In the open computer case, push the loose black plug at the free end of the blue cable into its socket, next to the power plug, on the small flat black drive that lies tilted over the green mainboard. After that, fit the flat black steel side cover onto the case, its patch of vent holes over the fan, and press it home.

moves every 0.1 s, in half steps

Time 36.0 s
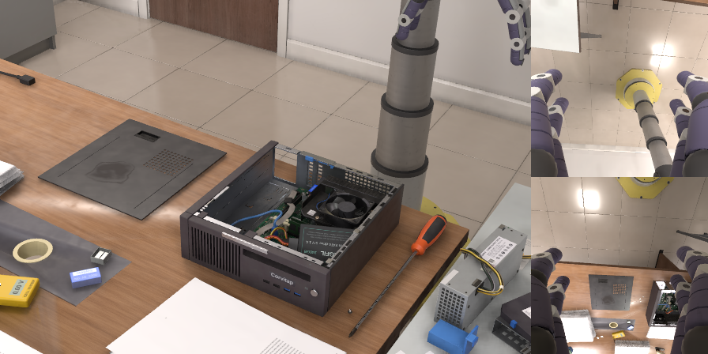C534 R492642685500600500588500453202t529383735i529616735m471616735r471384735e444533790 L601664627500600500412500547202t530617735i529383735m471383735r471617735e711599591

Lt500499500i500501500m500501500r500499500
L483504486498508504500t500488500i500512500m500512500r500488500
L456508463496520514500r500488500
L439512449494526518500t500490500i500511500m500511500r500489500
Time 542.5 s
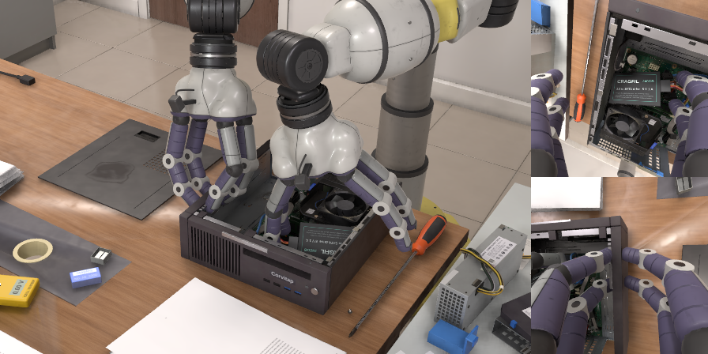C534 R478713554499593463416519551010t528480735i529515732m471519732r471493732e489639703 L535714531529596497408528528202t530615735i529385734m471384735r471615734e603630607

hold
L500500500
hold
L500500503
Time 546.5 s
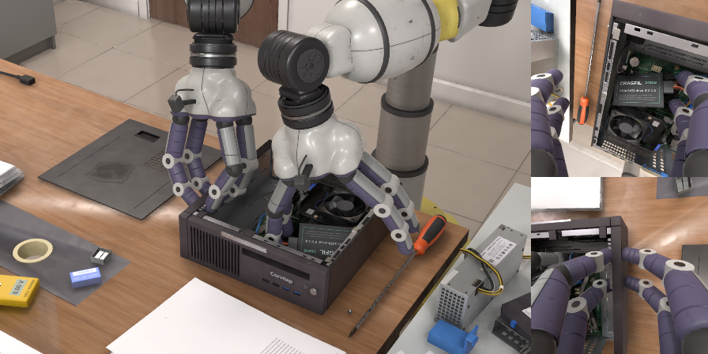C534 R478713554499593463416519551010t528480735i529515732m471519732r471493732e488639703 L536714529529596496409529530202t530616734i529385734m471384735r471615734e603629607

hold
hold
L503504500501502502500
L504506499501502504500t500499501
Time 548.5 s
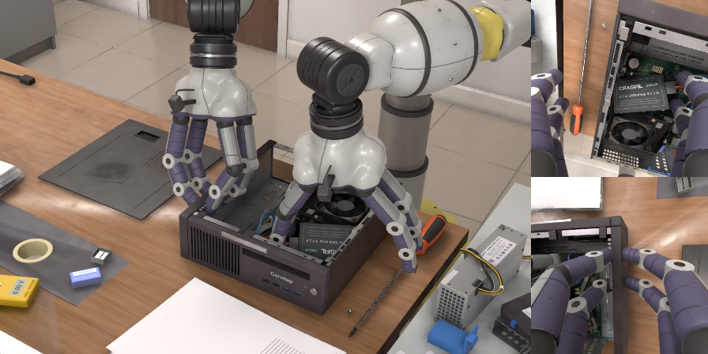C534 R478713554499593463416519551010t529480735i529515732m471519732r471493732e489639703 L538719529514599501406513532202t529616735i529385734m471384735r471616734e622635597

L502502496500504497500
L502502493499506498500r500498501
L502502493499508498500
L502502493499510498500t501497501
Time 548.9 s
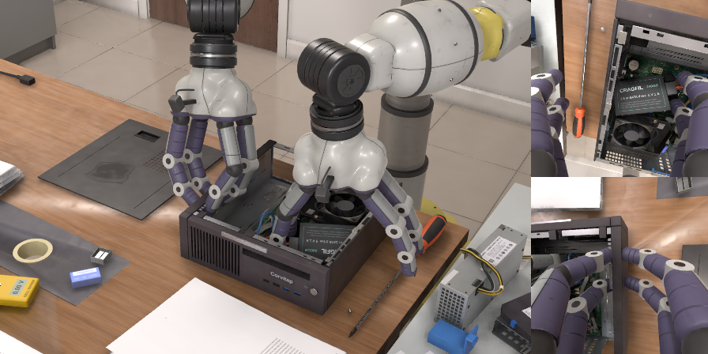C534 R478713554499593463416519551010t529480735i529515732m471519732r471493732e489639703 L538719527513599500407512536202t529616735i529385734m471384735r471616734e622634597

L501502492500508497500
L501502492500508497500
L502502493499510498500t500497501
L502502493497510497500
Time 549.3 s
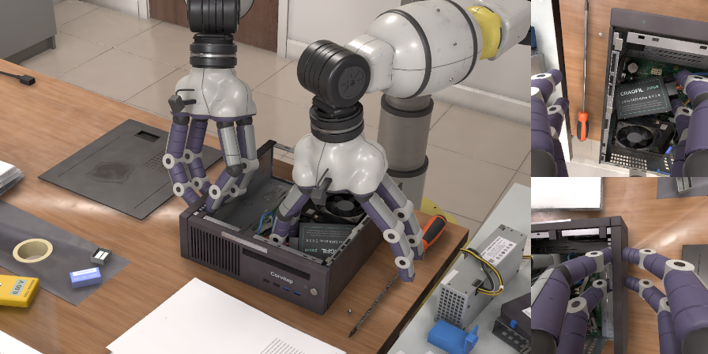C534 R478713554499593463416519551010t529480735i529515732m471519732r471493732e489639703 L538719526513599500410512541202t530615735i529385734m471384735r471616734e620634597

L502502490497508497500
L501500492497510497500
L504502492499510498500r500496501
L504502492500508497500
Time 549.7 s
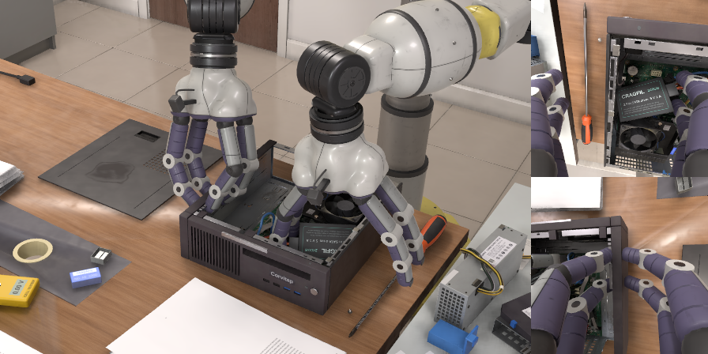C534 R478713554499593463416519551010t529480735i529515732m471519732r471493732e489639703 L537719524513599499412512546202t530615735i529385734m471384735r471618734e619633598

hold
L503502497497504497500t499498500r500494502
Lr500493503
hold
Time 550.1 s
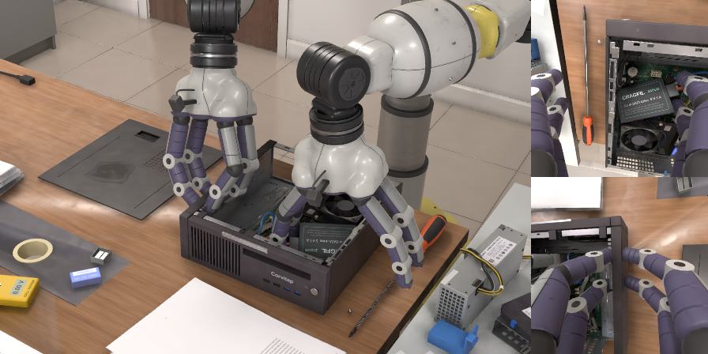C534 R478713554499593463416519551010t529480735i529515732m471519732r471493732e489639703 L537719524513599499412512547202t529615734i529385734m471384735r471618734e618633598

Lt500499501r500492503
L503500497499506496500
L502500493499508496500r500492503
L501500492499510496500r500491503
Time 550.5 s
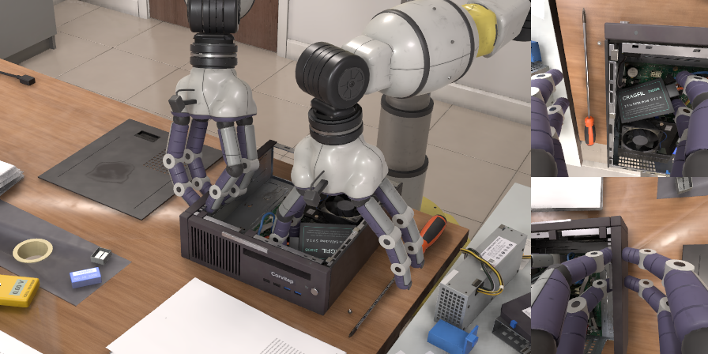C534 R478713554499593463416520551010t529480735i529515732m471519732r471493732e489639703 L537719523514599499414512549202t529615735i529385734m471384735r471618734e617633599

L501500494496510495500
L501502494496510495500
L502502493496510495500r500490503
L502502493496510495500
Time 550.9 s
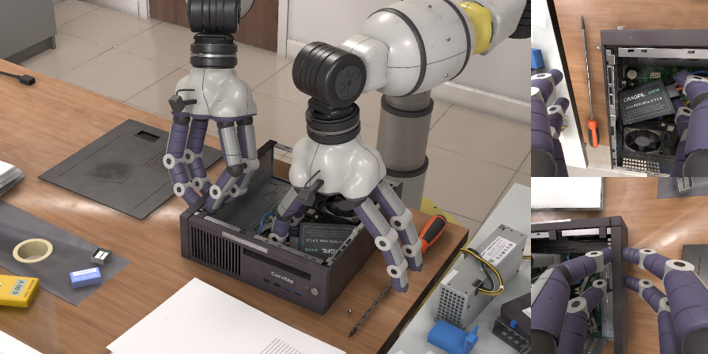C534 R478713554499593463416520551010t529480735i529515732m471519732r471493732e489639703 L537718521514599497417514554202t529615735i529385734m471384735r471614735e615632600

L502502493496510495500t501500500r500489504
L501502492499510496500
L501502492499510496500r500494502
L501502492496510495500r500494502
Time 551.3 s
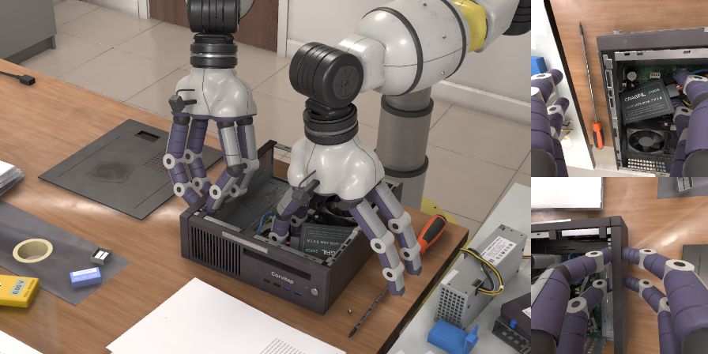C534 R478713554499593463416520551010t529480735i529515732m471519732r471493732e489639703 L536718520515599496420514559202t530615735i529385734m471384735r471614735e612631601

L501502492496508495500
L501502492497508497500r500495502
L501502492497508497500
Lt499500499
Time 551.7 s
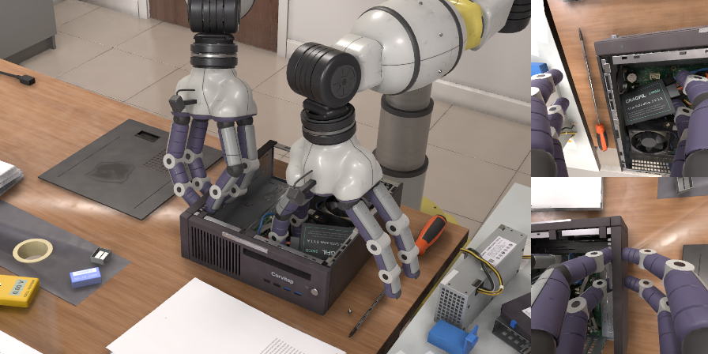C534 R478713554499593463416519551010t529480735i529515732m471519732r471493732e489639703 L535718519515599495423515562202t530615735i529385734m471384735r471616734e610630603

hold
hold
Lt499500500
hold
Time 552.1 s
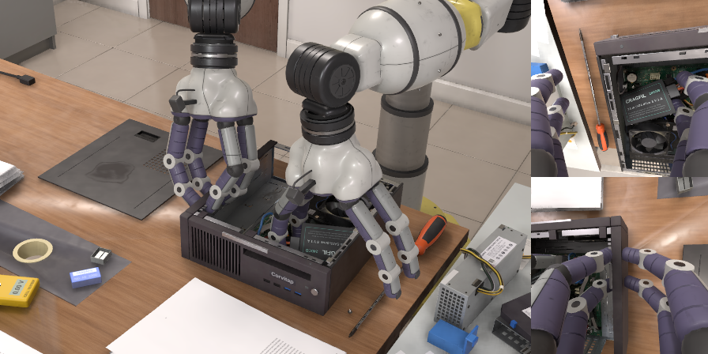C534 R478713554499593463416520551010t529480735i529515732m471519732r471493732e489639703 L535718519516599495423516562202t529615734i529385734m471384735r471616734e609630603

L505502496497504497500
L503502497497502497500t500500501
L505500503496496495500
L505498509496492495500
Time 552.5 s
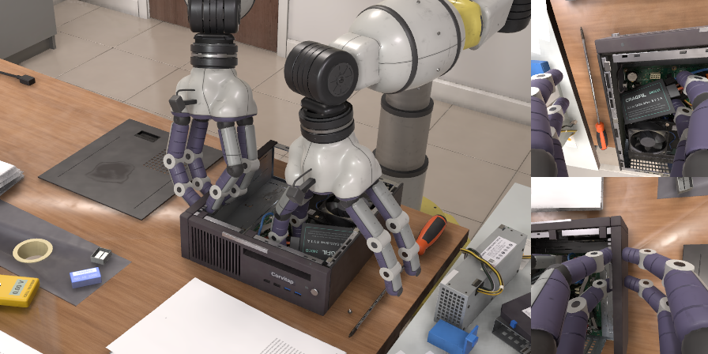C534 R478713554499593463416520551010t529480735i529515732m471519732r471493732e489639703 L536717520517598494422517560202t530616735i529385734m471384735r471615735e610630603

L505498512495488494500
L505498512495488494500
L503498513498488494500
L503498513498488494500r500498501
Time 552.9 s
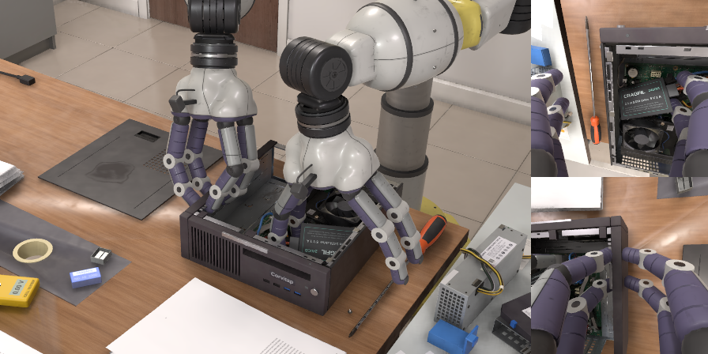C534 R478713554499593463416520551010t529480735i529515732m471519732r471493732e489639703 L536716522520598494417520551202t530616735i529385734m471384735r471611736e611631602

L502498514498486494500r500499500
L504500515499484496500t500499500r500501500
L504500515500484497500r500503499
L503500516500484497500r500504499
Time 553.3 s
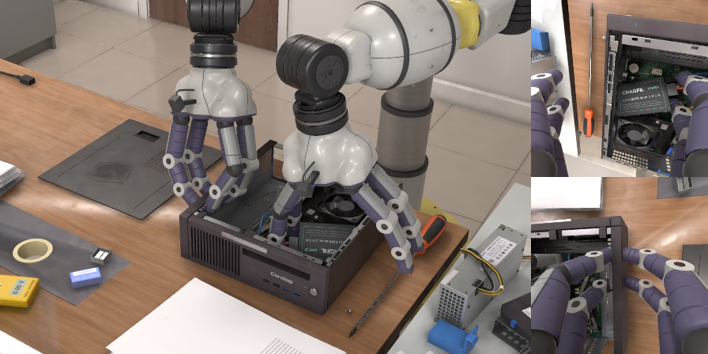C534 R478713554499593463416520551010t529480735i529515732m471519732r471493732e489639703 L537716525522597495411522541202t530616734i529385734m471384735r471611736e611631602

L501500517500484497500t500498500r500504499
L501500517500484497500
L503500516500484497500r500502499
L503500516500486497500
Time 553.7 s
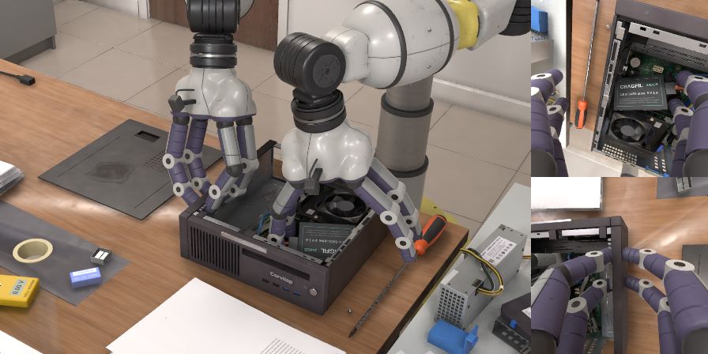C534 R478713554499593463416519551010t529480735i529515732m471519732r471493732e489639703 L537716529523597498407523529202t530615734i529385734m471384735r471614735e612631601

L500500516502486499500
L500500516502484499500t499499501r500502499
L500500516500484497500
L498500517500484497500
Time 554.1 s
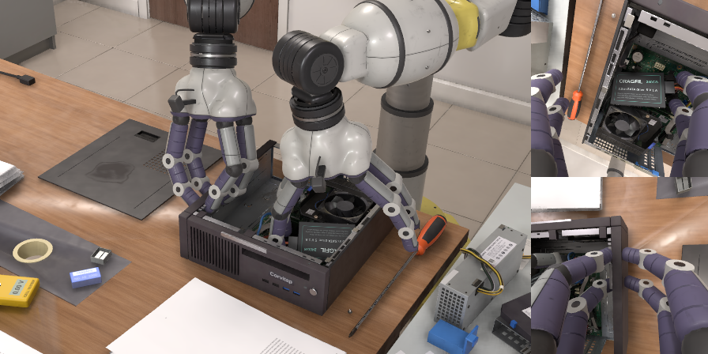C534 R478713554499593463416519551010t529480735i529515732m471519732r471493732e489639703 L537716533524597500405524518202t529615735i529385734m471384735r471615735e612632601

L498502517502484499500r500501500
L499502514502486499500
L499500508502492499500
Lt501499500
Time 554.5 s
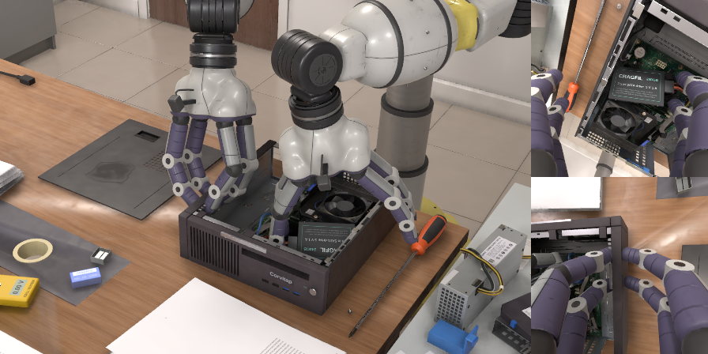C534 R478713554499593463416519551010t529480735i529516732m471519732r471493732e489639703 L537716535524597503403524510202t529615735i529385734m471384735r471614735e612632601

Lr500502499
Rt500531484i501462479m501463481r501532483
Lr500503498
L502502499500502500500t500500501e503508500
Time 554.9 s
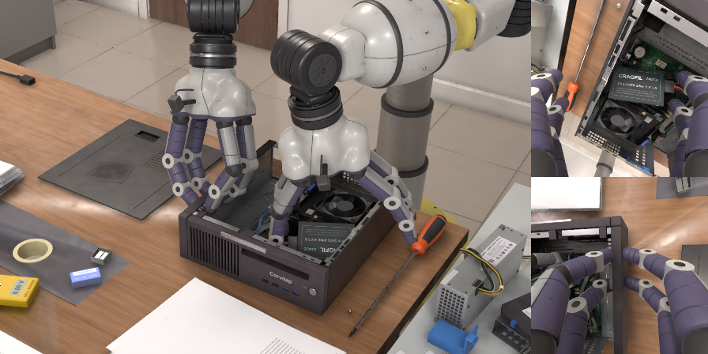C534 R478713554499593463416519551010t528480734i529516732m471519732r471493732e489639703 L537716535524597503403524510202t529615734i529385734m471384735r471614735e612632602

L502502496500504500500
L503504495500506500500r500504499
L503502495500508500500
L503504495501506502500
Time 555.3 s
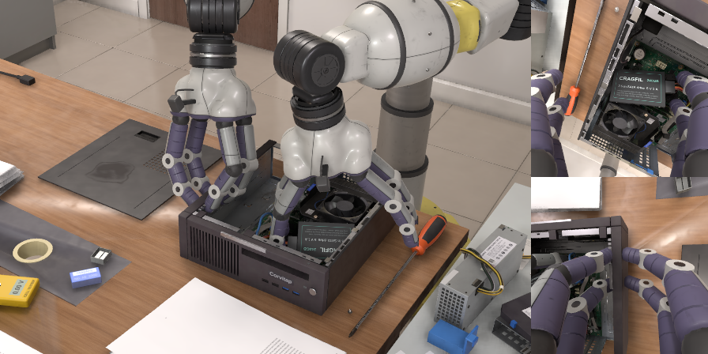C534 R478713554499593463416519551010t528480734i529516732m471519732r471493732e489639703 L537716534523597502404523514202t529616735i529385734m471384735r471617734e613633601

L503504495501506502500
L503502495500508500500t501498500
L502502493500508500500
L502504493500508500500r500499500
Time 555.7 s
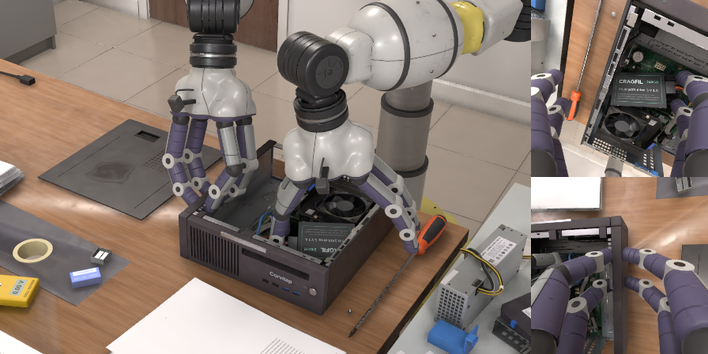C534 R478713554499593463416519551010t528480734i529516732m471519732r471493732e489639703 L537716532522598501404521519202t530616735i529385734m471384735r471618734e615633600

L503502495500508500500
L505502493500508500500r500498501
L505504493501510502500r500497501
L503504495503510500500t500498500
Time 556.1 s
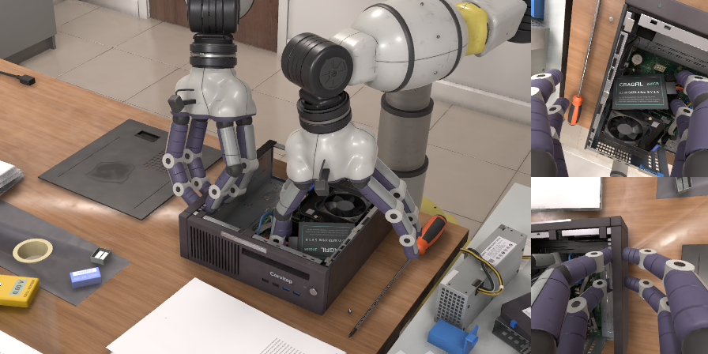C534 R478713554499593463416519551010t528480734i529516732m471519732r471493732e489639703 L538717531520598500405520524202t530616734i529385734m471384735r471617734e617634599

L503502495502510499500r500497501
L501502494500508500500
L502502493500508500500r500497501
L504502492500510500500t499499501
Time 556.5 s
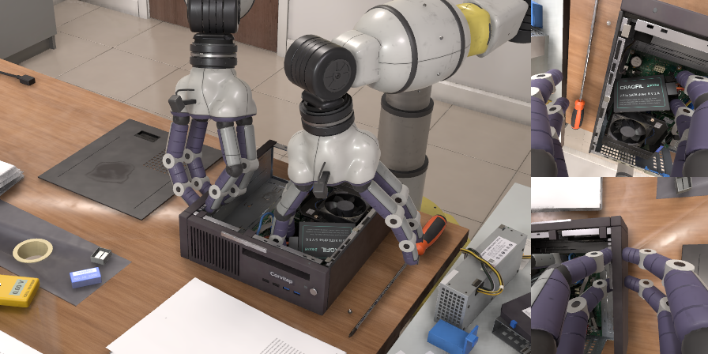C534 R478713554499593463416519551010t528480734i529516732m471519732r471493732e489639703 L538717529519598500406519529202t530615734i529385734m471384735r471617734e617633599

L502502493500510500500r500497502
hold
Lr500496502
hold
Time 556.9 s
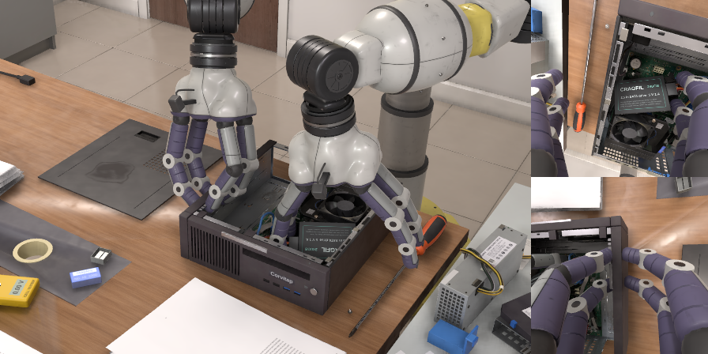C534 R478713554499593463416519551010t528480734i529515732m471519732r471493732e489639703 L538717528519598499407518531202t529615735i529385734m471384735r471617735e617633599

Lr500496501
Lr500495501
L501500502
L501498502
